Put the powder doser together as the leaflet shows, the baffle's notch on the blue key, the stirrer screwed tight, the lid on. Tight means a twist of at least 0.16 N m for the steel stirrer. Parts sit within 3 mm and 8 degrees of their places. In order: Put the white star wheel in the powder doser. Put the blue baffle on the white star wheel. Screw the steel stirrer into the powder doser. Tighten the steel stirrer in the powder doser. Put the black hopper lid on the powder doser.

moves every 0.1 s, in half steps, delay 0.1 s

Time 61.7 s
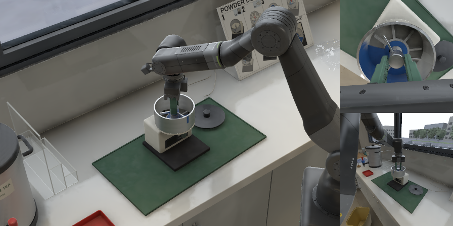C540 R493800605500600500513500599029e559698558

hold
R502498498500492500500
R502498498500458500500
R502498500500420500500
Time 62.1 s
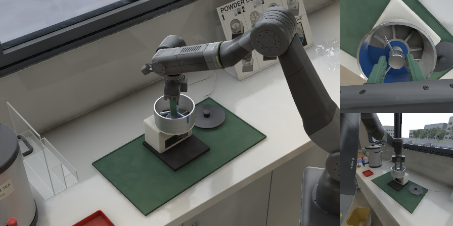C540 R493800605500600500511500599037e559698558

R502498500500402500500
R502498500500400500500
R502498498500398500500
R502498498500398500500
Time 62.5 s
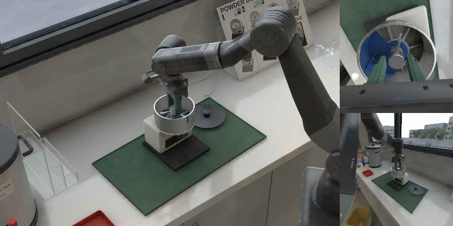C540 R492800605500600500439500579037e559698558

R502500498498400500500
R502500500498400500500
R502498500500398500500
R502498498500398500500
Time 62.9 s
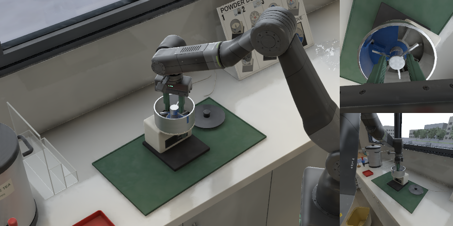C540 R492800605500600500401500514037e559698558

R502498498500400500500
R502498498500400500500
R502498498500400500500
R502498500500398500500
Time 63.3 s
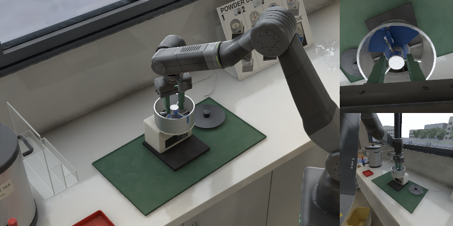C540 R492800605500600500413500450037e559698558

R502500500500398500500
R502500500500400500500
R502498498500400500500
R502498498500398500500
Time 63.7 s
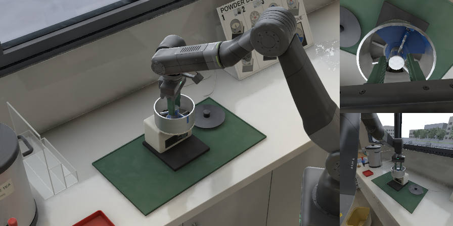C540 R492800605500600500472500404037e559698558

R502498498500398500500
R502498498500400500500
R502498500500400500500
R502498500500400500500
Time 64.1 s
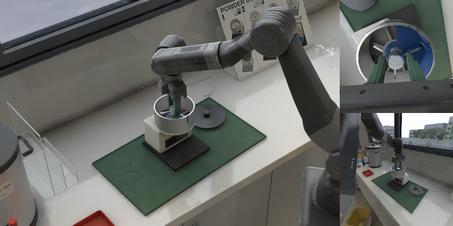C540 R492800605500600500547500412037e559698558

R502500498500400500500
R502500498500406502500
R502498498500440502500
hold
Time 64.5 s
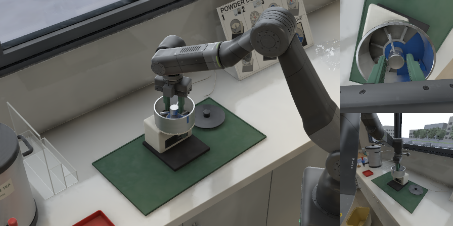C540 R492800605500600500596500472037e559698558

R502498500
R502498500500500500463
hold
hold
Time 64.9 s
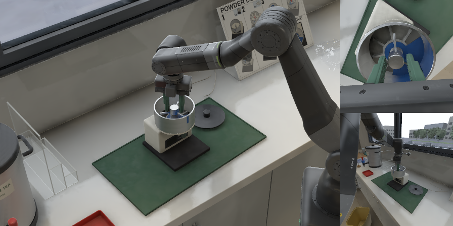C540 R492800605500600500597500476031e559698558

hold
hold
hold
R504500497500544500500
R504500497500586500500
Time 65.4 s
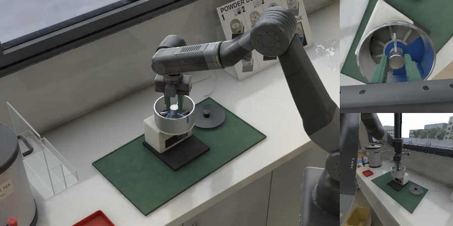C540 R492800605500600500593500463029e559698558

R504500497500600500500
R504500497500602500500
R504500497500602500500
R504500497500602500500
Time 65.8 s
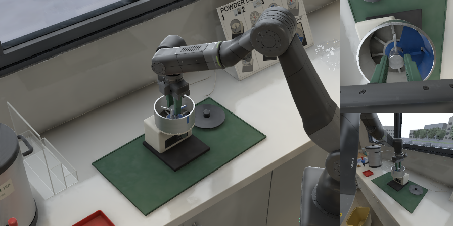C540 R492800605500600500551500414029e559698558

R504500497500602500500
R504500497500602500500
R504500497500602500500
R504500497500602500500
